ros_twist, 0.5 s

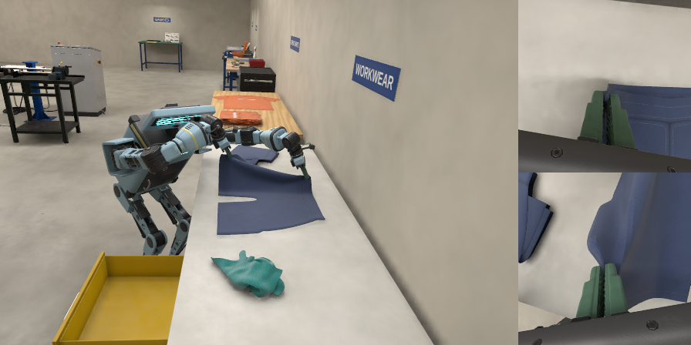R 493 107 981, 0 54 -84, 86 -43 -27, 4. L 797 370 879, 37 27 -89, 57 -82 -1, 6. Base. Camera 1682 -1123 1614, -58 72 -39, 76 64 5

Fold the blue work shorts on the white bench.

right_twist: {linear: {x: 0.031, y: -0.034, z: 0.052}, angular: {x: 0.04, y: 0.05, z: -0.06}}
right_gripper: {position: 0.000}
left_twist: {linear: {x: 0.006, y: -0.009, z: 0.017}, angular: {x: 0.01, y: -0.02, z: 0.02}}
left_gripper: {position: 0.007}
cmd_vel: {linear: {x: 0.000, y: 0.000}, angular: {z: 0.000}}
